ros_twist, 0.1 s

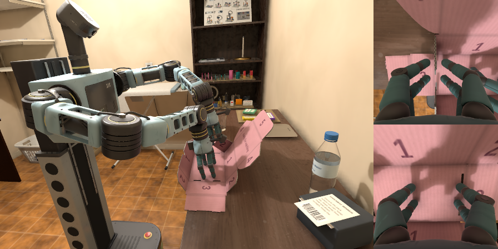R 517 -45 821, 19 0 -98, 1 -100 0, 75, tips 19 -46 131, 19 46 131, -19 46 131, -19 -46 131. L 545 106 870, 25 0 -97, 0 -100 0, 20, tips 19 18 131, 19 -18 131, -19 -19 131, -19 18 131. Base. Camera 566 -741 1270, -16 92 -36, 99 15 -7

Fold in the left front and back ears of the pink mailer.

right_twist: {linear: {x: 0.000, y: 0.000, z: 0.000}, angular: {x: 0.00, y: 0.00, z: 0.00}}
right_gripper: {position: 0.075}
right_thumb: {thumb_x: 0.000, thumb_y: 0.000, thumb_z: 0.000}
right_index: {index_x: 0.000, index_y: 0.000, index_z: 0.000}
right_middle: {middle_x: 0.000, middle_y: -0.002, middle_z: 0.014}
right_ring: {ring_x: 0.000, ring_y: 0.000, ring_z: -0.010}
left_twist: {linear: {x: 0.000, y: 0.000, z: 0.000}, angular: {x: 0.00, y: 0.00, z: 0.00}}
left_gripper: {position: 0.018}
left_thumb: {thumb_x: 0.000, thumb_y: 0.000, thumb_z: 0.000}
left_index: {index_x: 0.000, index_y: -0.016, index_z: 0.007}
left_middle: {middle_x: 0.000, middle_y: 0.000, middle_z: 0.000}
left_ring: {ring_x: 0.000, ring_y: 0.015, ring_z: 0.007}
cmd_vel: {linear: {x: 0.000, y: 0.000}, angular: {z: 0.00}}
